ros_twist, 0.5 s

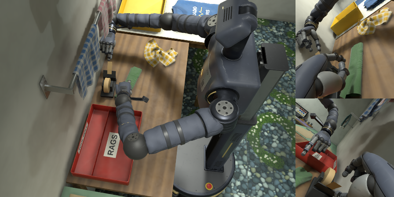R 588 -234 920, 0 64 -77, 1 77 64, 20, tips 15 22 125, 15 70 126, 6 44 74, -10 40 66, -21 39 60. L 470 -53 860, 4 -26 -97, -16 95 -26, 0, tips 32 -78 94, 29 -110 121, 5 -40 64, -10 -38 59, -22 -37 55. Base. Camera 316 765 2099, 3 -54 -84, -99 -10 3

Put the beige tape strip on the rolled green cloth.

right_twist: {linear: {x: 0.001, y: 0.002, z: -0.004}, angular: {x: 0.00, y: 0.00, z: 0.01}}
right_gripper: {position: 0.017}
right_thumb: {thumb_x: 0.000, thumb_y: 0.001, thumb_z: 0.000}
right_index: {index_x: 0.000, index_y: -0.002, index_z: 0.000}
right_middle: {middle_x: 0.000, middle_y: 0.000, middle_z: 0.000}
right_ring: {ring_x: 0.001, ring_y: 0.001, ring_z: 0.001}
right_little: {little_x: 0.000, little_y: 0.000, little_z: 0.000}
left_twist: {linear: {x: 0.000, y: -0.009, z: -0.005}, angular: {x: 0.01, y: 0.00, z: 0.02}}
left_gripper: {position: 0.000}
left_thumb: {thumb_x: 0.000, thumb_y: 0.000, thumb_z: 0.000}
left_index: {index_x: 0.000, index_y: 0.000, index_z: 0.000}
left_middle: {middle_x: 0.000, middle_y: 0.000, middle_z: 0.000}
left_ring: {ring_x: 0.000, ring_y: 0.000, ring_z: 0.000}
left_little: {little_x: 0.000, little_y: 0.000, little_z: 0.000}
cmd_vel: {linear: {x: 0.000, y: 0.000}, angular: {z: 0.000}}
